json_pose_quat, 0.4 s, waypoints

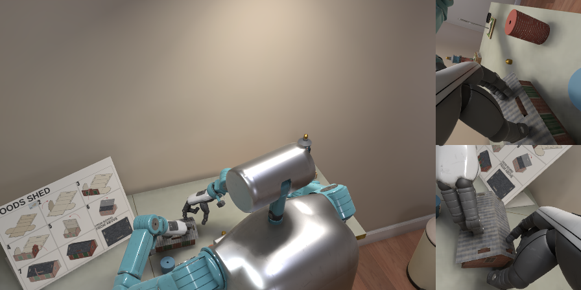R 477 -23 965, -13 19 -97, 76 65 3, 36, tips 15 12 125, 15 82 126, 6 43 74. L 457 75 957, 45 -14 -88, 28 96 -1, 53, tips 15 -16 124, 20 -81 126, 4 -85 125. Base. Camera -534 577 2300, 64 -44 -64, -55 -83 2
{"right": {"position": [0.477, -0.023, 0.965], "rotation": [0.101, -0.415, -0.902, -0.062], "gripper": 0.036, "thumb": [0.015, 0.012, 0.125], "index": [0.015, 0.082, 0.126], "middle": [0.006, 0.043, 0.074]}, "left": {"position": [0.457, 0.075, 0.957], "rotation": [0.239, 0.136, 0.961, -0.039], "gripper": 0.053, "thumb": [0.015, -0.016, 0.124], "index": [0.020, -0.081, 0.126], "middle": [0.004, -0.085, 0.125]}, "base": [0.000, 0.000, 0.000]}

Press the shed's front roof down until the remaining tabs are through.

{"right": {"position": [0.467, -0.057, 1.014], "rotation": [0.072, -0.436, -0.891, -0.104], "gripper": 0.052, "thumb": [0.015, 0.002, 0.125], "index": [0.015, 0.093, 0.125], "middle": [0.006, 0.043, 0.073]}, "left": {"position": [0.447, 0.125, 1.011], "rotation": [0.199, 0.103, 0.972, -0.068], "gripper": 0.088, "thumb": [0.015, 0.005, 0.124], "index": [0.021, -0.098, 0.126], "middle": [0.004, -0.098, 0.126]}}
